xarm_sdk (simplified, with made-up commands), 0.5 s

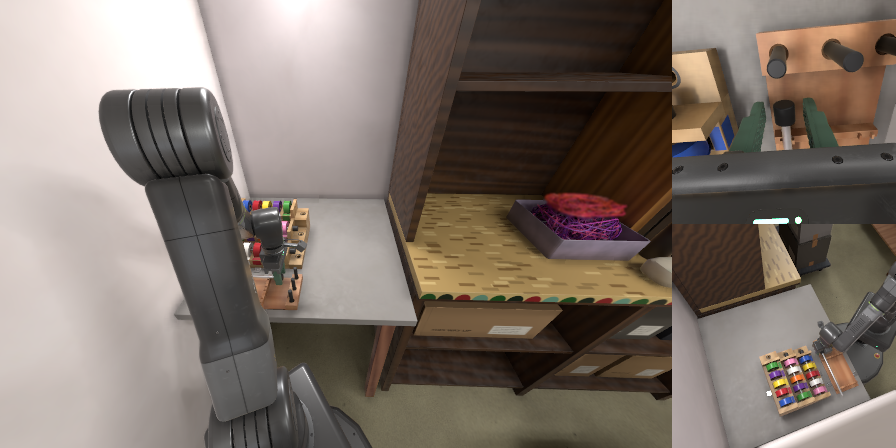R 416 -174 27, 0 0 -100, -81 58 0, 38. Base. Camera -97 -50 619, 66 -45 -60, -56 -83 0
arm.set_servo_cartesian([416.2, -173.8, 27.4, 179.8, 0.0, -125.8])
arm.set_gripper_position(290)
base.move(0.0, 0.0, 0.0)

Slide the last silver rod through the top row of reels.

arm.set_servo_cartesian([416.2, -173.5, 24.6, 179.9, 0.0, -125.8])
arm.set_gripper_position(0)
base.move(-0.1, -0.1, 0.0)
